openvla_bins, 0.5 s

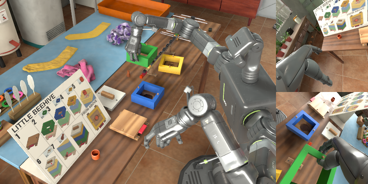R -4 -196 1560, 14 54 83, -45 78 -44, 15, tips 15 30 124, 25 60 126, 6 61 125, -11 43 56, -22 42 51. L 92 179 975, 0 75 67, 100 -6 6, 96, tips 15 12 123, 23 -106 124, 6 -106 125, -10 -40 66, -21 -39 60. Base. Camera 1050, 0 -75 -67

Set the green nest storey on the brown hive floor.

113 191 62 128 128 128 1 128 128 128 128 128 128 128 128 128 128 128 128 128 128 128 128 128 128 128 128 128 255 128 128 128 128 128 128 128 128 128 128 128 128 128 128 128 128 128 128
